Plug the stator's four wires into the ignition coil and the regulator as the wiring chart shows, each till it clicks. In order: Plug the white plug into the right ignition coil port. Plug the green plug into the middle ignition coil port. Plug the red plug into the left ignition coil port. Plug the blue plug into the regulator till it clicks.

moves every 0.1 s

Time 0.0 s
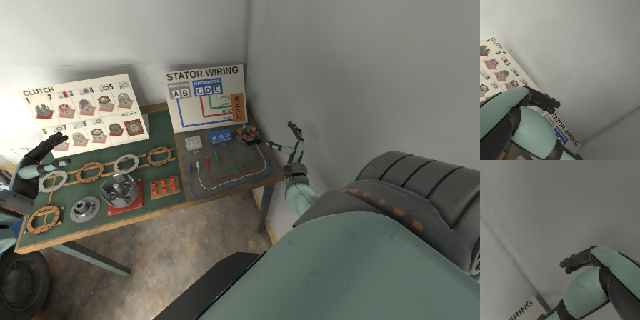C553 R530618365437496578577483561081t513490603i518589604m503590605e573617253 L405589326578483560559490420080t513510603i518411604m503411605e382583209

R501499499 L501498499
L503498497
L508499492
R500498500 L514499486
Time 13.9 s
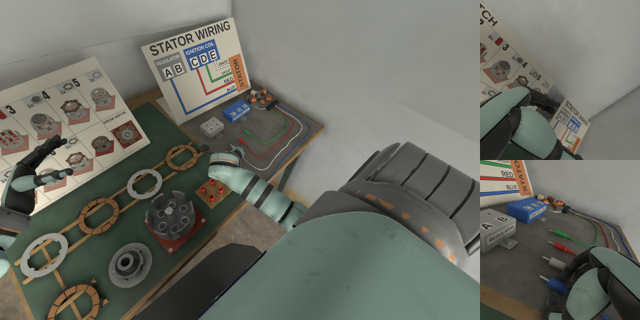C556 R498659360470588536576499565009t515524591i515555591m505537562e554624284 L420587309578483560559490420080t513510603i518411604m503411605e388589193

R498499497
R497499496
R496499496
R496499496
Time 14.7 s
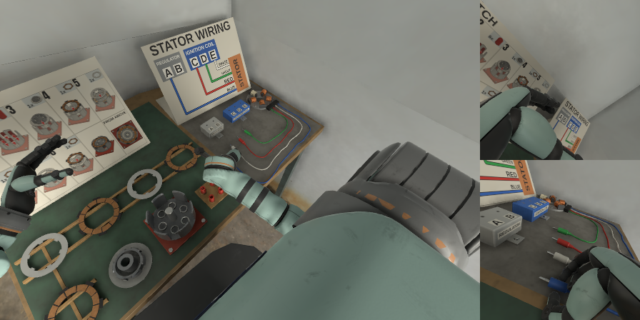C556 R495658357470588536576500565009t515524591i515555591m505537562e551624282 L420587309578483560559490420080t513510603i518411604m503411605e388589193

R503489502
R507487507
R510488511e505498509
R511492514e507498511
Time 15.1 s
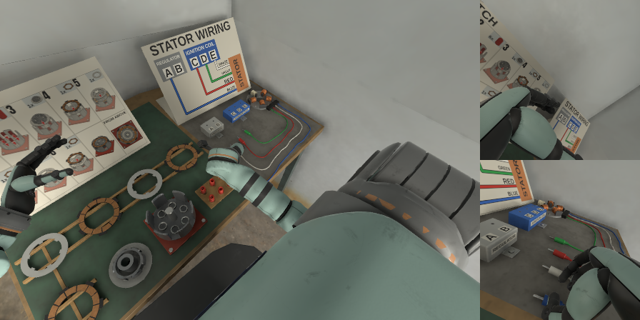C556 R498653361470588536576500565009t515524591i515555591m505537562e552624284 L420587309578483560559490420080t513510603i518411604m503411605e388589193

R512497515
R511502514
R509505511
R507507508
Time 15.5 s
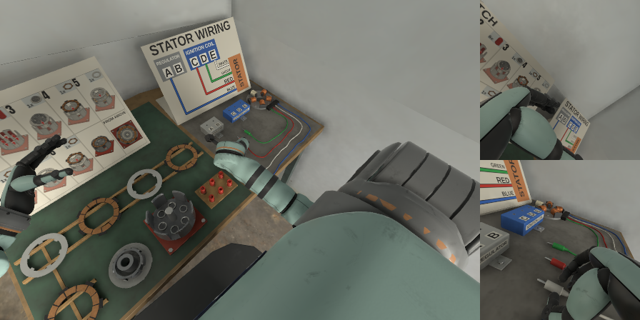C556 R502655367470588536576500565009t515524591i515555591m505537562e555623287 L420587309578483560559490420080t513510603i518411604m503411605e388589193

R505508505
R503506502
R501504500
R500502500
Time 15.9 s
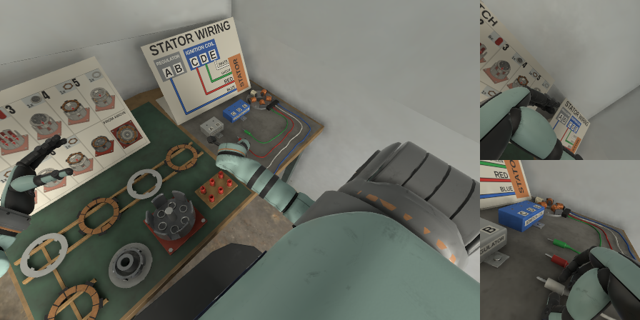C556 R503658368470588536576499565009t515524591i515555591m505537562e556622288 L420587309578483560559490420080t513510603i518411604m503411605e388589193

R500501500
R501500499
hold
hold
Rt499501500i500499500
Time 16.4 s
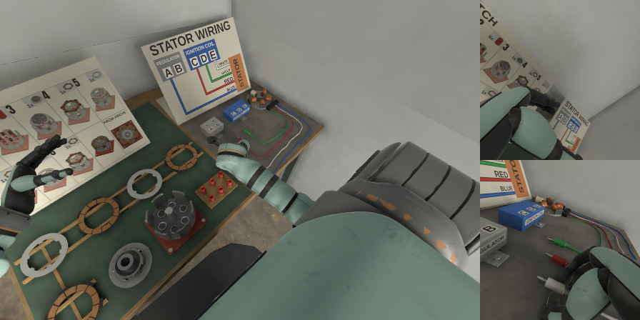C556 R503659368470588536576500565009t515524590i515555591m505537562e556622289 L420587309578483560559490420080t513510603i518411604m503411605e388589193

Rt499505500i500495500
hold
Ri500495500
Ri501495500
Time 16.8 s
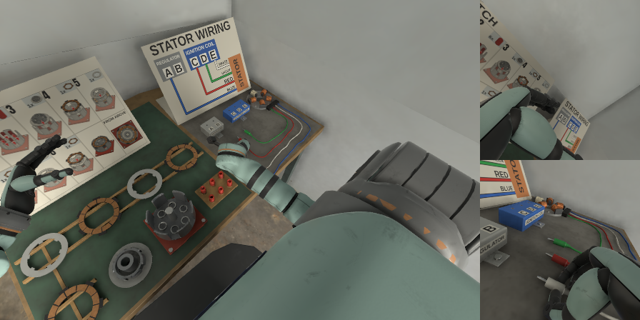C556 R503659368470588536576500565003t515528590i515550592m505537562e556622289 L420587309578483560559490420080t513510603i518411604m503411605e388589193

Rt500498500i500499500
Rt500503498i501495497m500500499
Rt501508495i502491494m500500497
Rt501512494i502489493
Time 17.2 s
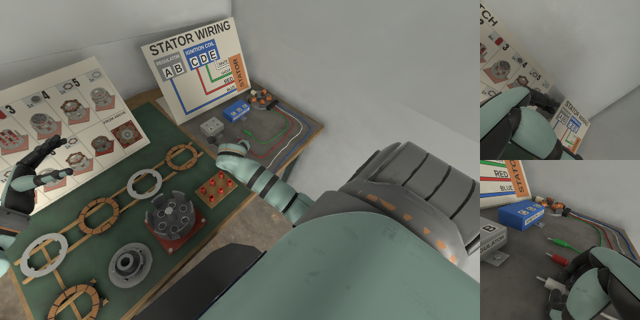C556 R503659368470588536576500565001t515528589i516548590m505537560e556622288 L420587309578483560559490420080t513510603i518411604m503411605e388589193

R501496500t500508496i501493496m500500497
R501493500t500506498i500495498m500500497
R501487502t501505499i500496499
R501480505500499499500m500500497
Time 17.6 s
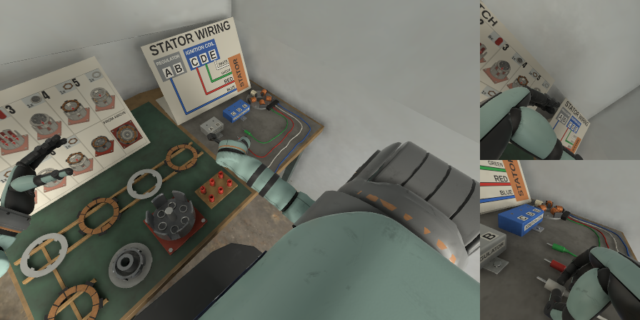C556 R503655369470588536576499566001t515529590i516548591m505537557e555623288 L420587309578483560559490420080t513510603i518411604m503411605e388589193

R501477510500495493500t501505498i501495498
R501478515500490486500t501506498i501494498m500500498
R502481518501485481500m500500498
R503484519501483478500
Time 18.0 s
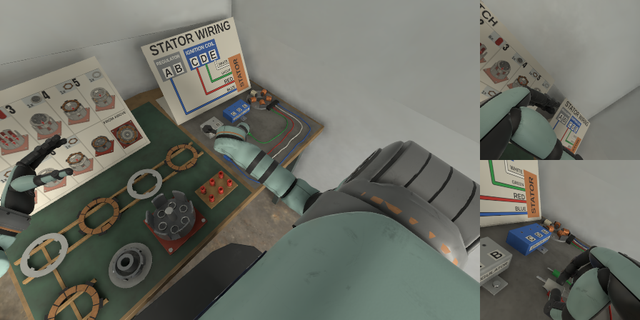C556 R504646376485594532560483578001t515529590i516548592m505537554e555620296 L420587309578483560559490420080t513510603i518411604m503411605e388589193

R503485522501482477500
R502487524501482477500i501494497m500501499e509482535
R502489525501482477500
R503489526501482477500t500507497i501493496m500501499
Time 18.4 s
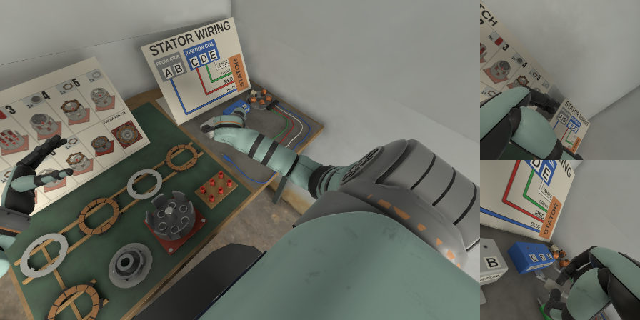C556 R506642387511594533527465590001t515529590i516548592m505538553e559613311 L420587309578483560559490420080t513510603i518411604m503411605e388589193

R503490527501482477500t500509496i501491495
R503492527501482477500t501510495i502490494
R503493527501482477500t501511494i502489493
R503494527501482477500t502513493i502488492
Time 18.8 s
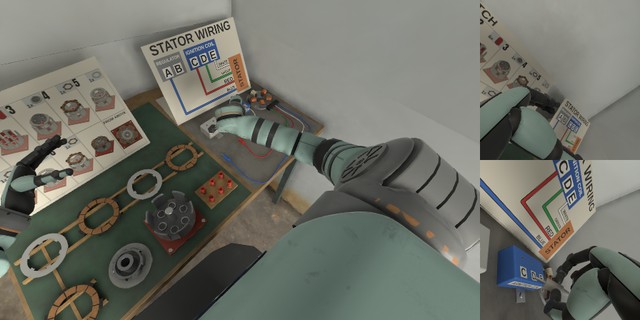C556 R508639400535584541487461591002t515529591i519548592m505538553e561603323 L420587309578483560559490420080t513510603i518411604m503411605e388589193

R502496527501482477500t502514492i500487491
R502496526501482477500i499487491e499474523
R502497525500482477500
R502498523500482477500
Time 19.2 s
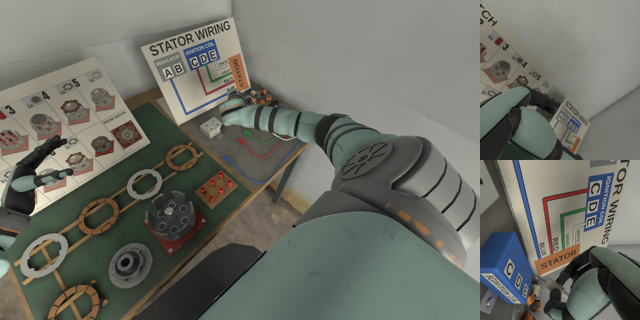C556 R509638412551568554450472582001t515529590i516547592m505538553e561592333 L420587309578483560559490420080t513510603i518411604m503411605e388589193

R501499521501482478500
R501499519501482478500
R501500515500484480500
R501500511500487484500
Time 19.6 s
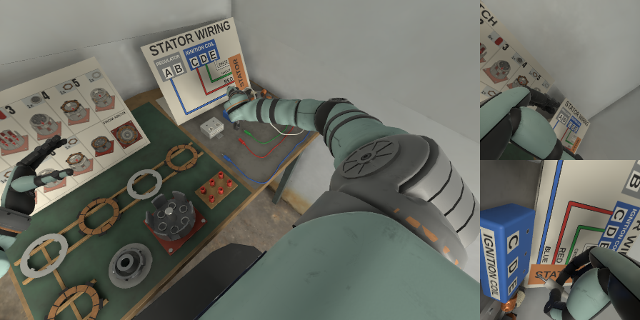C556 R510638421554549568425492566001t515529590i516548592m505538553e559585338 L420587309578483560559490420080t513510603i518411604m503411605e388589192

R501500509500491489500
R501500507500494493500t502511494i502489493
R500500503500497496500t501507496i501493496
Rt501506497i501494497
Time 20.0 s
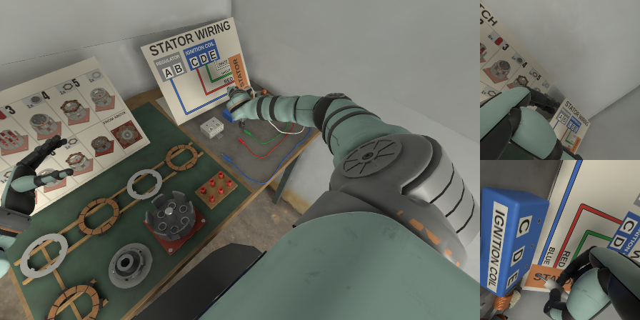C556 R510638424554544572420500560001t515529590i515547592m505538553e558584339 L420587309578483560559490420080t513510603i518411604m503411605e388589192

hold
hold
hold
hold
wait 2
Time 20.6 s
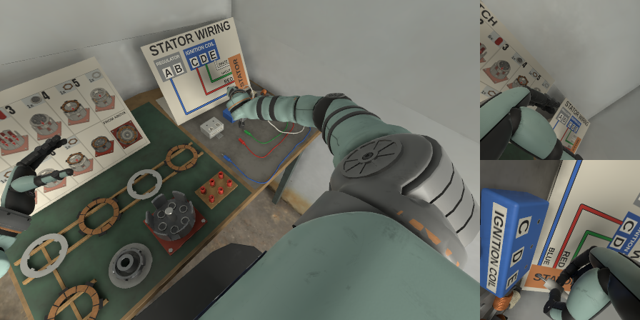C556 R510638424554544572420500560001t515529590i515548592m505538553e558584339 L420587309578483560559490420080t513510603i518411604m503411605e388589192

hold
R498502499502500496500
R496506500503500492500
R497506500503500494500
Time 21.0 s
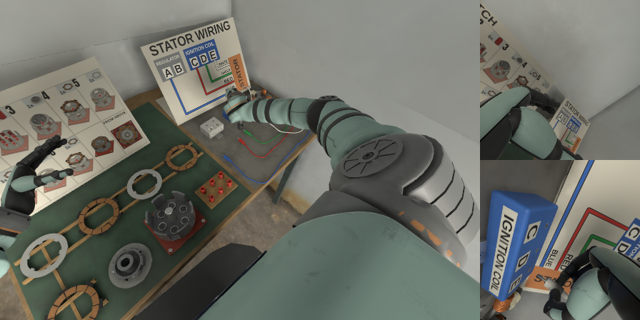C556 R509640424557538573420504560001t515529590i515548592m505538553e554585339 L420587309578483560559490420080t513510603i518411604m503411605e388589193

R500506499
R501505499
R501503499
R501502499
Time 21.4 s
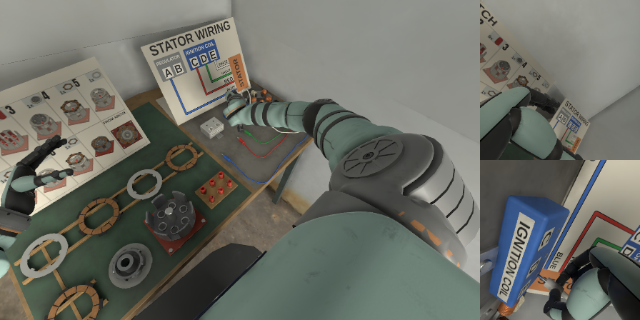C556 R509643424557537574420504560001t515529590i515548592m505538553e552587338 L420587309578483560559490420080t513510603i518411604m503411605e388589192

R500501498
R499501498499500500500i501493496
R499501498498500501500t502508496i502492495
R499501497t502510495i502491494
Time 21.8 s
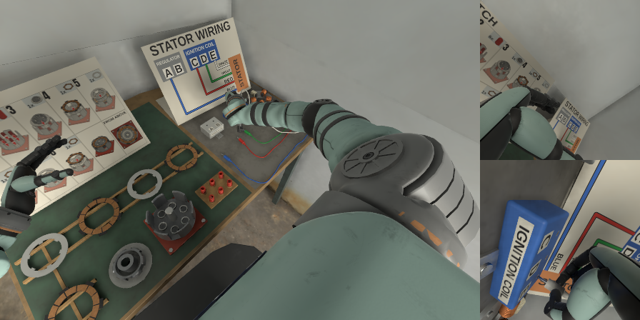C556 R508643424557538573420504560002t515529590i516548592m505538553e552587339 L420587309578483560559490420080t513510603i518411604m503411605e388589193

R500502498499499501500t502511494i502489493
Rt502512493i502488492
R501500499499500500500t502511494i501489493
Rt502512494i501488492
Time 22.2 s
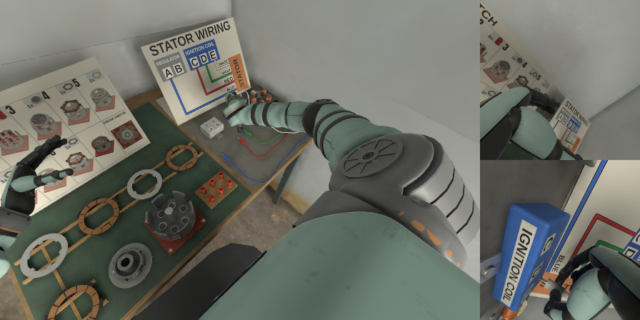C556 R508644424556540573420505559002t515529590i517548592m505538553e552587338 L420587309578483560559490420080t513510603i518411604m503411605e388589193

Rt503514493i502487491
hold
R500499499i503487492
Rt503516491i503485490
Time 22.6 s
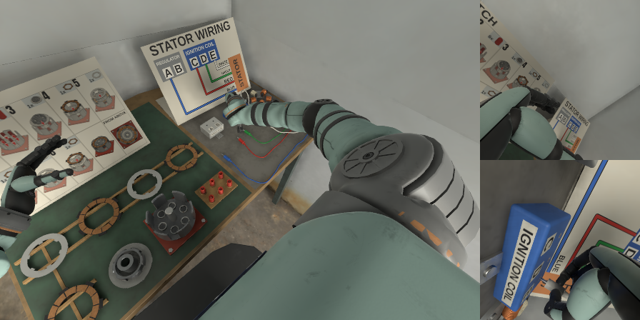C556 R508644424556540573420505559001t515529590i515547592m505538553e552587338 L420587309578483560559490420080t513510603i518411604m503411605e388589193

R500500499t504518489i504484488
R500501499i504483488
R501502498i504483487
R501503499
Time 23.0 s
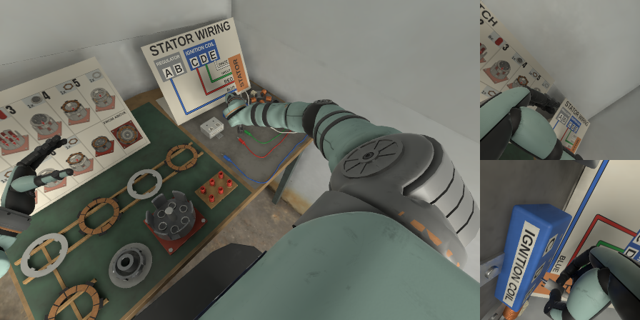C556 R508645424556540573420505559001t515529590i515547592m505538553e552587338 L420587309578483560559490420080t513510603i518411604m503411605e388589193

R501503499
R501502499
R502504499
R502505499
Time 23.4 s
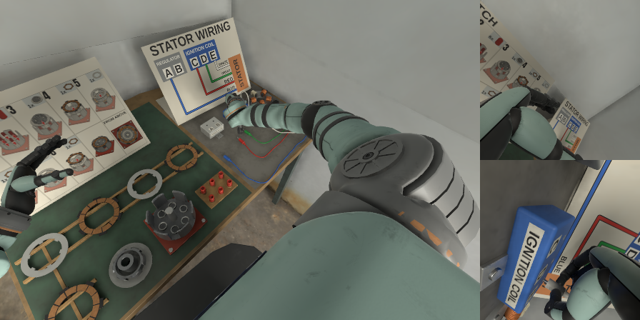C556 R509645424556539573420505559001t515529590i515548592m505538553e552588338 L420587309578483560559490420080t513510603i518411604m503411605e388589193

R502506499
R502506499
R502507499
R502507499
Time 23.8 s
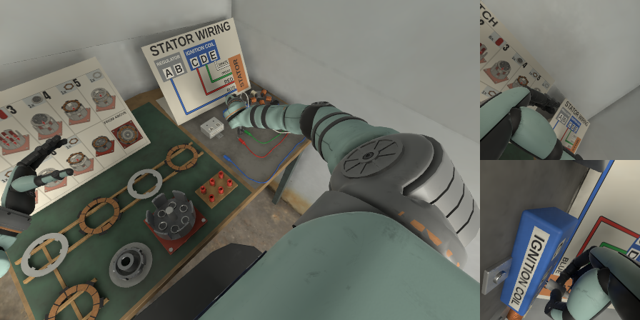C556 R509647424556540573420505559001t515529590i515548592m505538553e551588338 L420587310578482560559490420080t513510603i518411604m503411605e388589194

hold
hold
R501500499t503514492i503487491
R500498498500499500500t501505498i501495498
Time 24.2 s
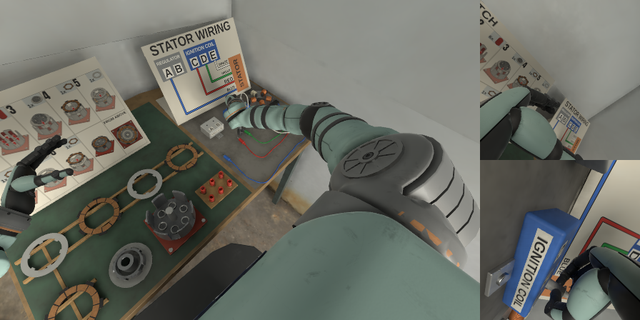C556 R509647424556540573419505559001t515529590i515548592m505538553e551589338 L420587309578483560559490420080t513510603i518411604m503411605e388589193

Rt500499500i500501500
R500498498t500498500
R499497497t500498500i500502500
R498495495t500497500i500502500
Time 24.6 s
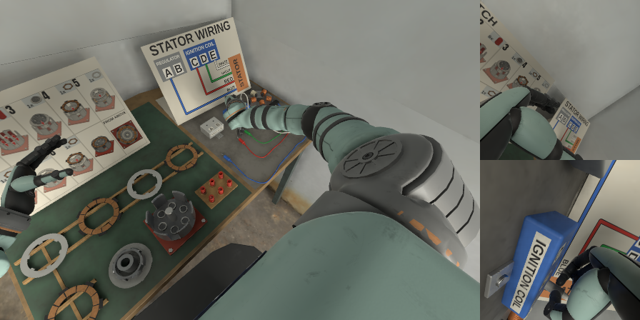C556 R508647422555540573419505559004t514527590i515549592m505538553e552588337 L420587309578483560559490420080t513510603i518411604m503411605e388589193

R497493490t500496500i499506500m500500501e503497502
R495492484500501501500t500498500m500499505
R496491479499504506500t500499500m500498506
R500490476499508512500m500499506
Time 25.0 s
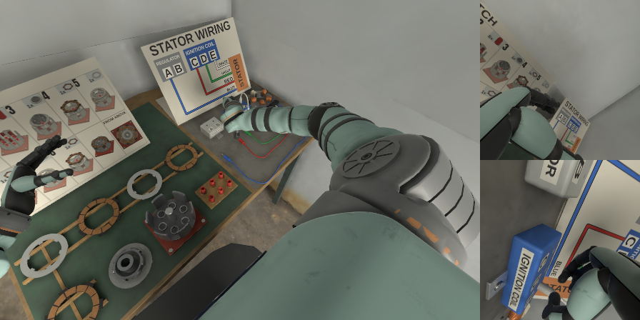C556 R506644415556544570422500562008t514525590i514555592m505536558e556588337 L420587309578483560559490420080t513510603i518411604m503411605e388589192

R503491477498513517500m500500505
R505492479498516522500
R506494480498517524500
R508495481498517525500m500500501
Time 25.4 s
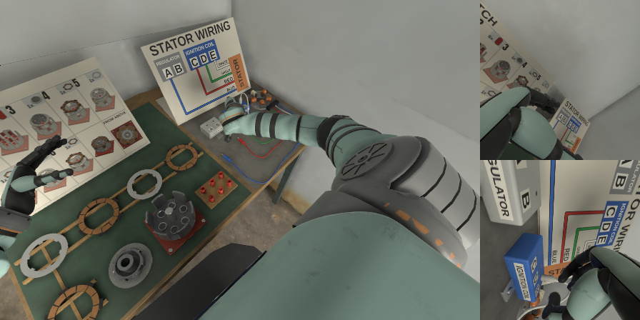C556 R508642405552565555442479579009t514524590i514555592m505536561e562593332 L420587309578483560559490420080t513510603i518411604m503411605e388589193

R510495480497517525500m500500501e512512487
R510496480497517524500e511512486
R511497481498518524500e510514483
R511497481498518524500
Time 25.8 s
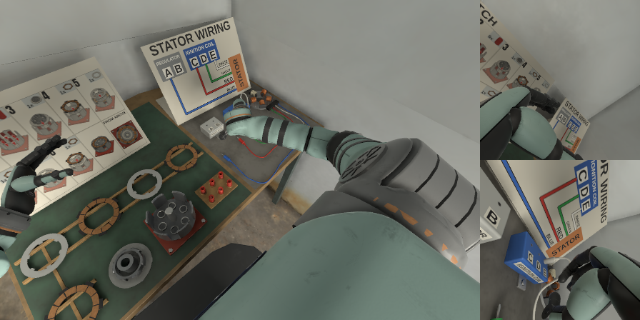C556 R512641396535585540477467591009t514524590i514555592m505536562e568598325 L420587309578483560559490420080t513510603i518411604m503411605e388589193

R511498481497517524500
R512499482498517524500
R512500483498517524500
R511501484497517524500
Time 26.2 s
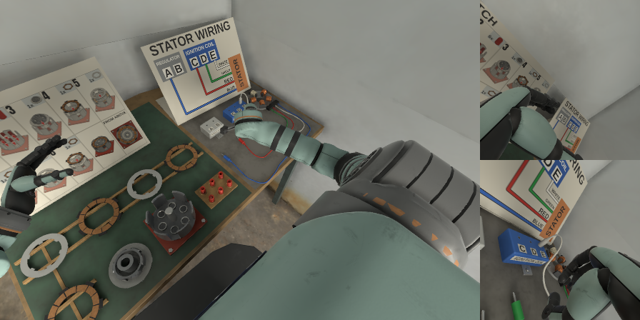C556 R516642388509595530514469594009t514524590i514555592m505536562e573605315 L420587309578483560559490420080t513510603i518411604m503411605e388589193

R510502485497517524500e506512478
R510502486498517524500e505511479
R509503488498517524500
R508504490497516523500
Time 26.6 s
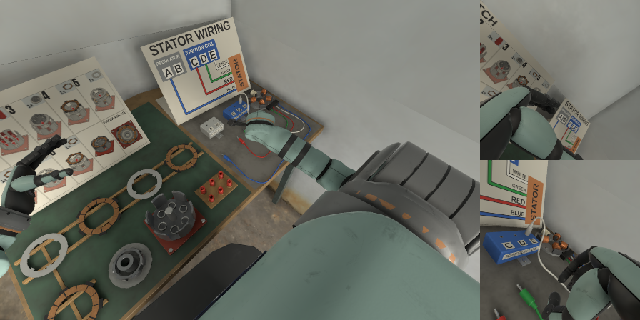C556 R520643383480594527547485587009t514524590i514555592m505536562e575611304 L420587309578483560559490420080t513510603i518411604m503411605e388589193

R506504492498514519500
R504504494499511515500
R502504496499508511500
R501504497499505507500
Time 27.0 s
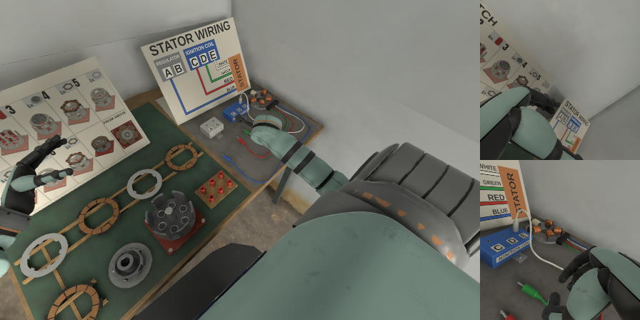C556 R520645381465589529562499578009t514524590i514555592m505536562e574614297 L420587309578483560559490420080t513510603i518411604m503411605e388589193

R502502498
R501500499
hold
hold
R496501504500501500500
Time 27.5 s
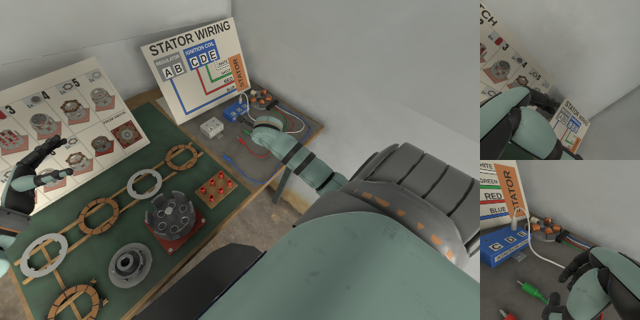C556 R521646381464589529563500578009t514524590i514555592m505536562e574615296 L420587309578483560559490420080t513510603i518411604m503411605e388589193

R493505509e491500510
R491509511500502500500e489500511
R491511511501503500500e486502509
R492513508501503501500e487502506
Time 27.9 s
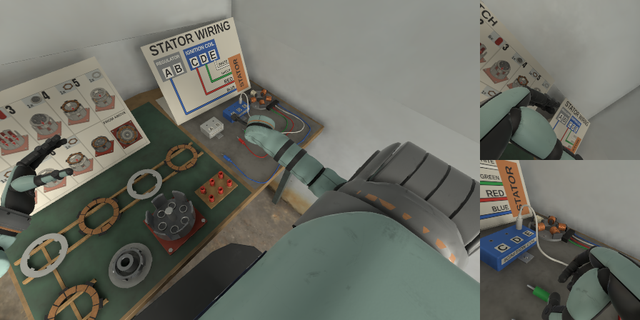C556 R517650386465588531565500576009t514524590i514555592m505536562e569615300 L420587309578483560559490420080t513510603i518411604m503411605e388589193

R495514506500503500500e489502505
R498512503500502500500
R499510501
R499507500
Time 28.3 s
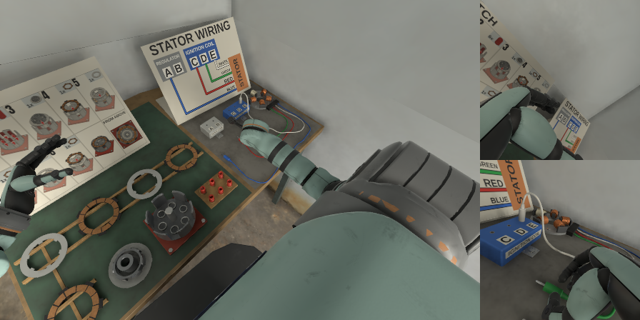C556 R515657388465588532567500574009t514524590i514555592m505536562e566616302 L420586309578483560559490420080t513510603i518411604m503411605e388589193

R500504499
R501502500
R501501500
hold
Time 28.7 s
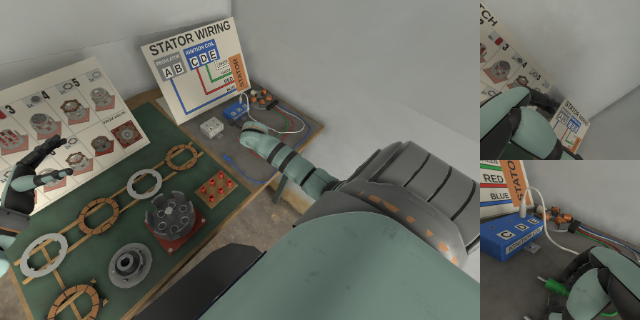C556 R515658388465588532567500574009t514524590i514555592m505536562e566616302 L420587309578483560559490420080t513510603i518411604m503411605e388589193

R500499499
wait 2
Rt501504500i501495500
hold
Rt500504500i500495500
Ri500495500
